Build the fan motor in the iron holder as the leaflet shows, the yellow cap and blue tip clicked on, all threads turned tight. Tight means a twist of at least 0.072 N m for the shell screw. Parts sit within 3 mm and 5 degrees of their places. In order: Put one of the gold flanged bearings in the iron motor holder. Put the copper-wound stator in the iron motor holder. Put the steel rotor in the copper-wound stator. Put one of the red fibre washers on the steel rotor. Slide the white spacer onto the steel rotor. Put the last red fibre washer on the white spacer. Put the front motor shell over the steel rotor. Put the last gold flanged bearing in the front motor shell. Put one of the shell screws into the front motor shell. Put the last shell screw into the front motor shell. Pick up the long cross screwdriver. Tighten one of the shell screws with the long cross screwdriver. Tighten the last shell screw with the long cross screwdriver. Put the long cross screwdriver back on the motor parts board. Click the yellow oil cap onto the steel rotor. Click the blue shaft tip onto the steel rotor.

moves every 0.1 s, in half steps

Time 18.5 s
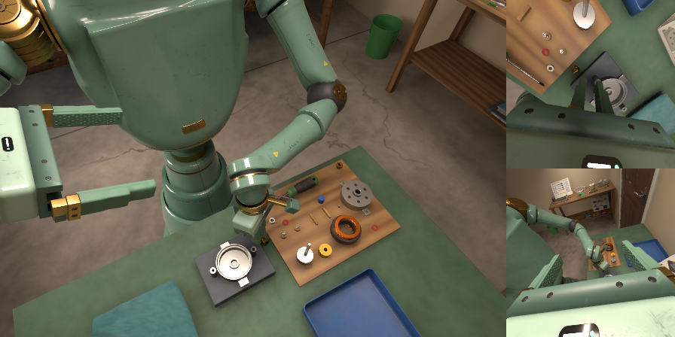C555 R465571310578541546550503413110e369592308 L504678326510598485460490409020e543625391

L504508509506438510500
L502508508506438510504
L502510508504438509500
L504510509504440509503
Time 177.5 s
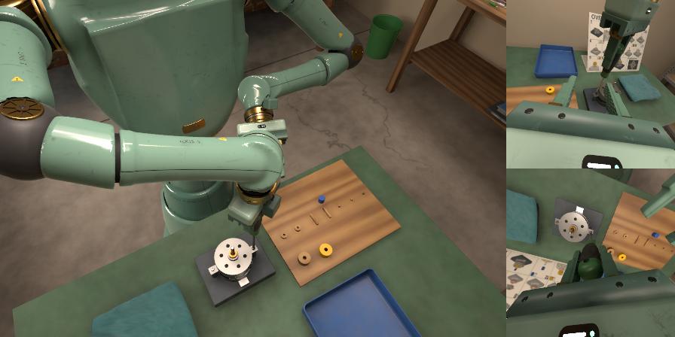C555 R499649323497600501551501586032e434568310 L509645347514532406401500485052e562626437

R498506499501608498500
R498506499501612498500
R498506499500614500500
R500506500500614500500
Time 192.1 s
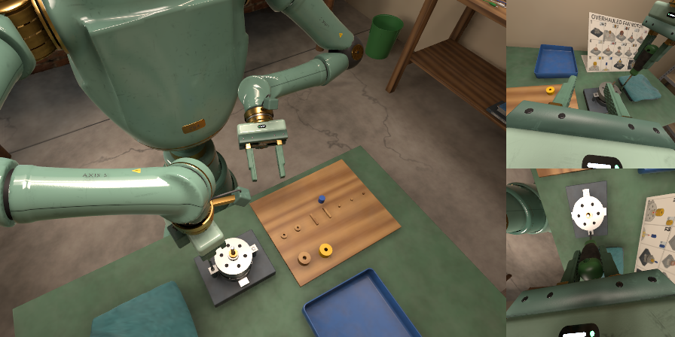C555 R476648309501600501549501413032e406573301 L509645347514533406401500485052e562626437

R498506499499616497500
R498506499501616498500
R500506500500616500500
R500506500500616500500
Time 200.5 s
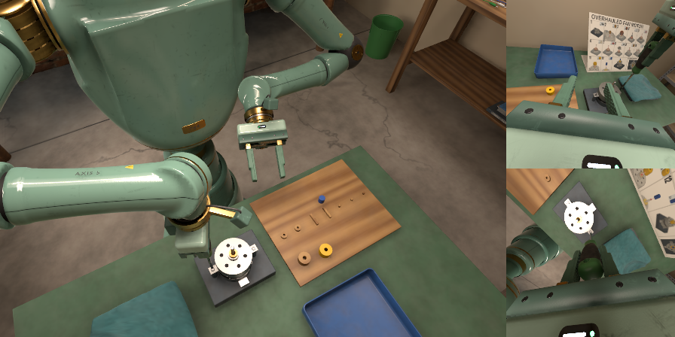C555 R475646309503600500517500402032e404575301 L509645346514533406401500485052e562626437

R501498503500388500500
R499498502500388500500
R500502500499390502500
R500504500499398502500
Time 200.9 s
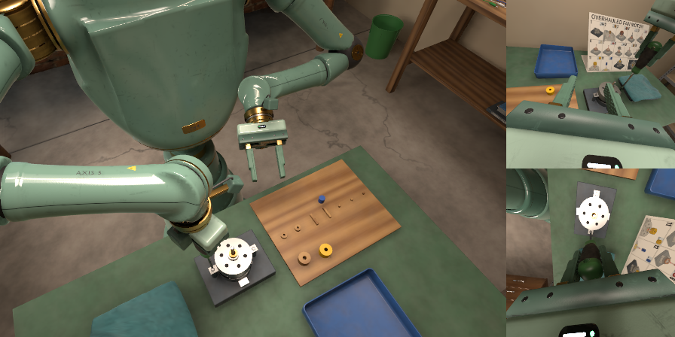C555 R475646309501600502584500445032e405570301 L509645346514533406401500485052e562626437

R499510502500434500500
R500514500
R500512500500504500500
R500508500500522500500
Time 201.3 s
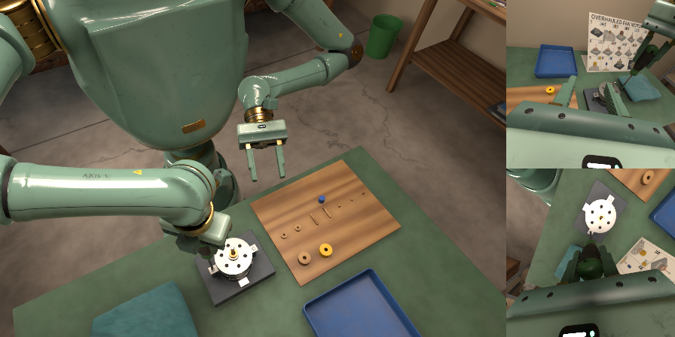C555 R475648309500600503596500471032e407570301 L509645347514533406401500485052e562626437

R500506500498560499500
R500506500500598500500
R498506499501616498500
R498506499499620497500
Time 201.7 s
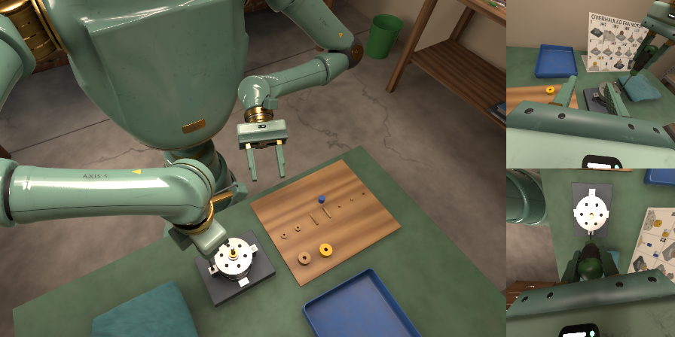C555 R475648309502600502562500421032e405573301 L509645347514532406401500485052e562626437

R498506499499620497500
R500506500501622498500
R501506498501622498500
R500506500500620500500e495534502
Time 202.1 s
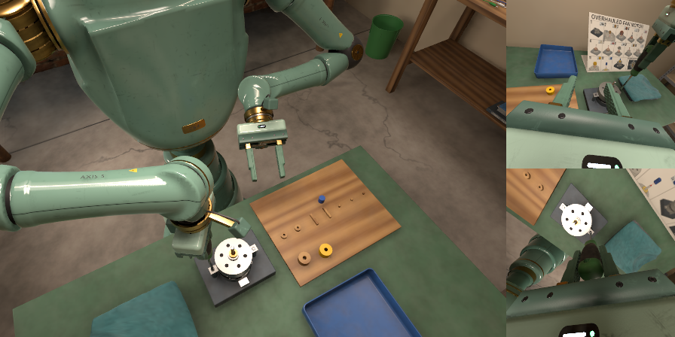C555 R475648310502600500490500401032e404578301 L509645347514532406401500485052e562626437

R500506500500620500500
R498506499499622497500
R498506499499622497500
R498506499499620497500
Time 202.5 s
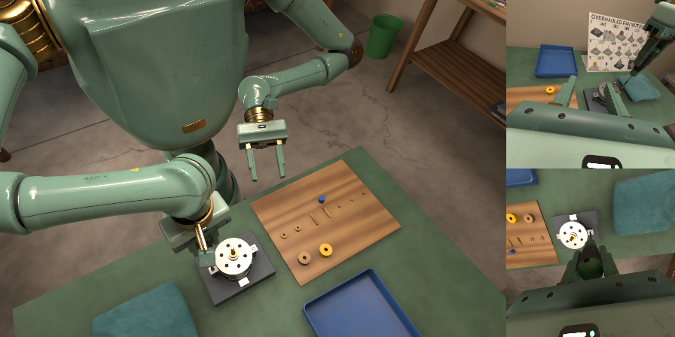C555 R475648310501600497412500453032e404584302 L509645347514532406401500485052e562626437

R500506500500620500500
R500506500500622500500
R500506500500622500500
R498506499501614498500
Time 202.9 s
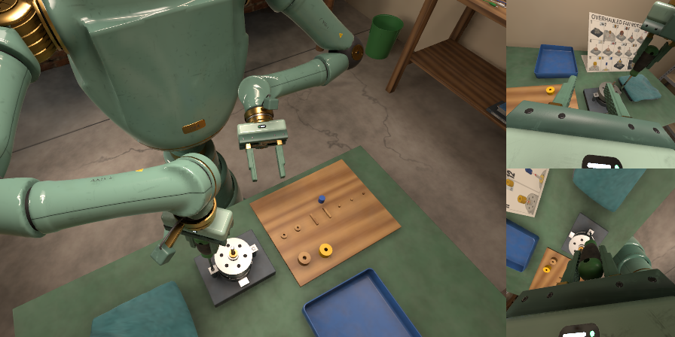C555 R475648310498600497407499537032e405590303 L509645347514533406401500485052e562626437

R498506499501574498500
hold
R500506500500506500500
hold
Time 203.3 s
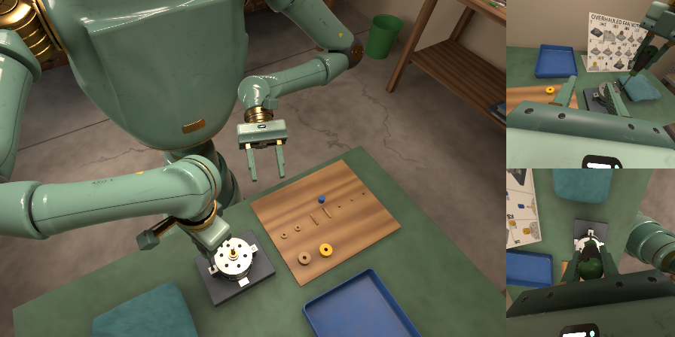C555 R475648310498600498424499565032e405592303 L509645347514532406401500485052e562626437

R500504500500500500500
R500494500500492500500
R500484500500478500500
R500482500500442500500
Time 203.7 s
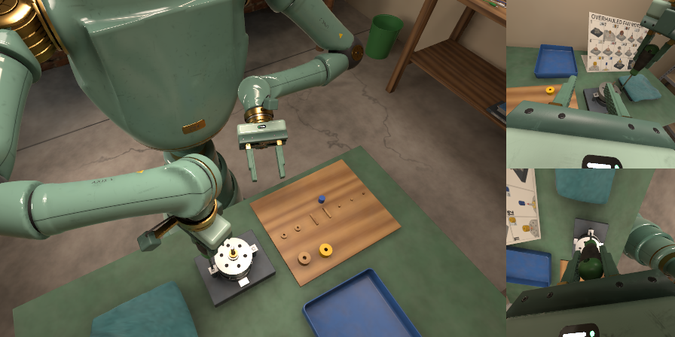C555 R476647309498600498419499559032e405591303 L509645346514533407401500485052e562626437

R499490502500404500500
R498496499498384499500
R498498499500380500500
R500498500500382500500
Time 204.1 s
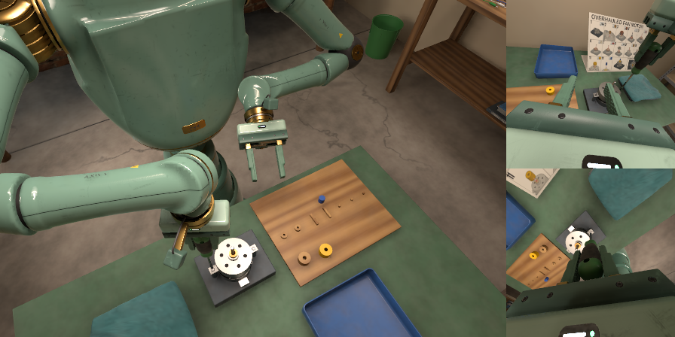C555 R475646309500600497401499486032e404584302 L509645346514533406401500485052e562626437

R502496501500382500500
R500496500500380500500
R499498502500380500500
R499500502500380500500
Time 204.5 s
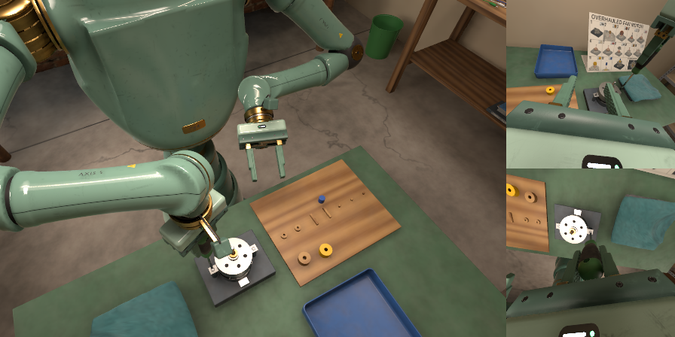C555 R475646309502600498447499415032e403579301 L509645346514533406401500485052e562626437

R500498500500380500500
R500498500500380500500
R500498500500380500500
R500498500500380500500
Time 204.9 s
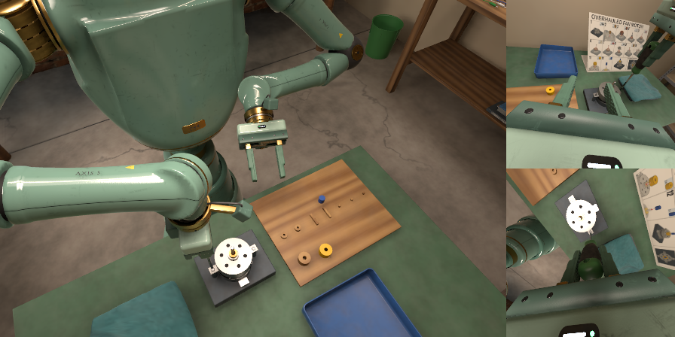C555 R475646309503600501532500405032e404574301 L509645346514533406401500485052e562626437

R500498500500382500500
R499498502500382500500
R499498502500380500500
R499498502499380502500
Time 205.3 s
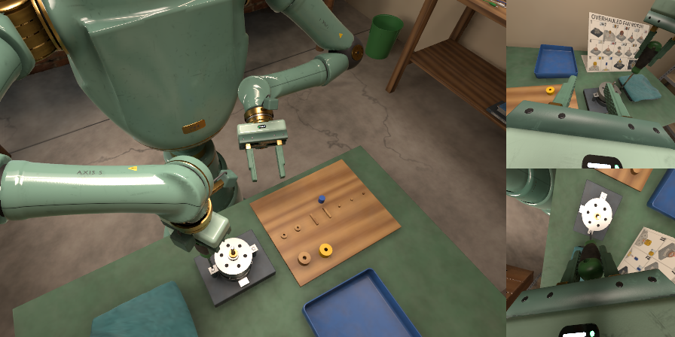C555 R475646309501600503593500464032e406569301 L509645346514533406401500485052e562626437

R499498502499382502500
R499498502500382500500
R500498500500380500500
R500502500500380500500
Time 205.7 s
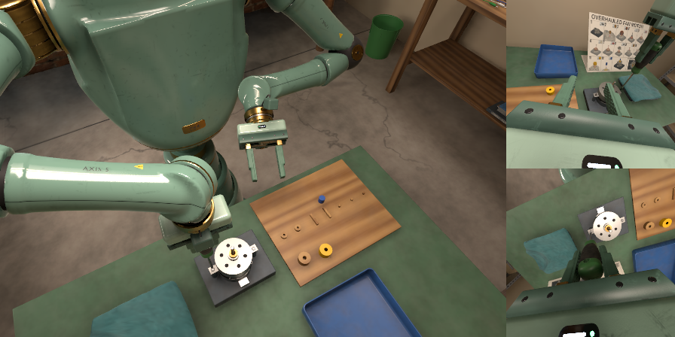C555 R475646310499600503593500538032e408565302 L509645346514533406401500485052e562626437

R500506500499388502500
R499510502500428500500
R499512502
R499512502500504500500
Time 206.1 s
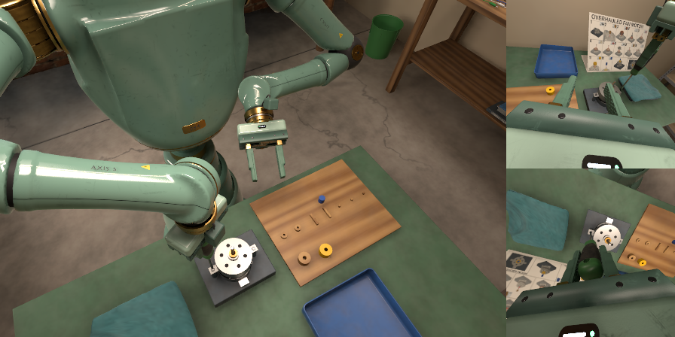C555 R475648310497600502551500586032e410564303 L509645347514533406401500485052e562626437

R500508500498520499500
R500506500500556500500
R500506500500592500500e489522496
R500506500500610500500
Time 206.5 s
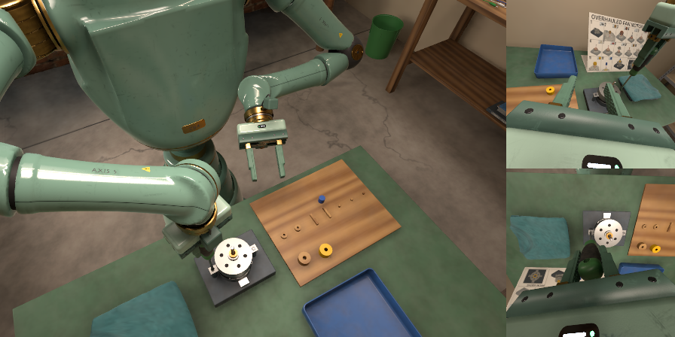C555 R475649310497600502579501561032e410566302 L509645347514532406401500485052e562626437

R498506499501614498500
R498506499501614498500
R498506499499614497500
R500506500500614500500
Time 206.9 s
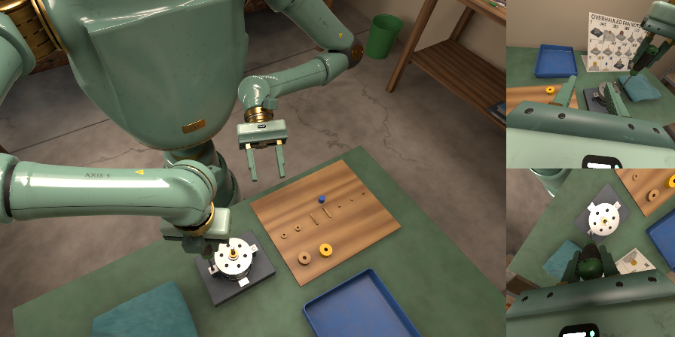C555 R475649310500600503599500484032e407570301 L509645347514532406401500485052e562626437

R499506497500614500500
R499506497501614498500
R498506499499614497500
R498506499498614499500
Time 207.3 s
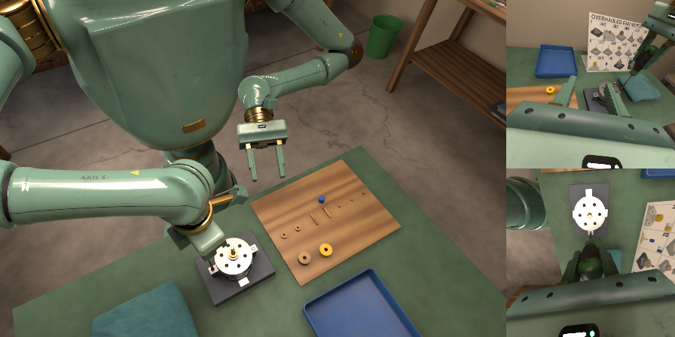C555 R475649310502600501556500417032e405574301 L509645347514533406401500485052e562626437

R498506499500614500500e493536501
R499506497500614500500
R498506499501614498500
R498506499499614497500
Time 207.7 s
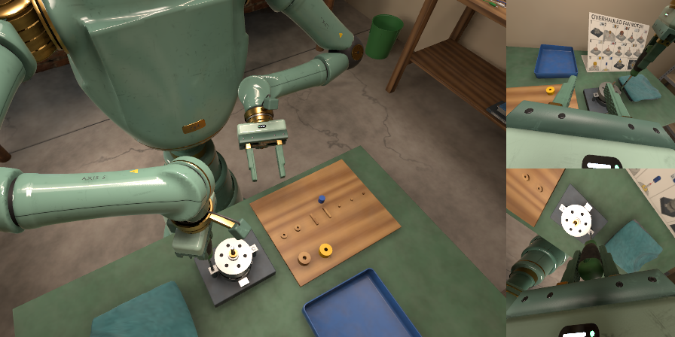C555 R475649309502600499477500403032e404580301 L509645347514532406401500485052e562626437

R498506499498614499500
R500506500500614500500
R498506499500614500500
R498506499498614499500
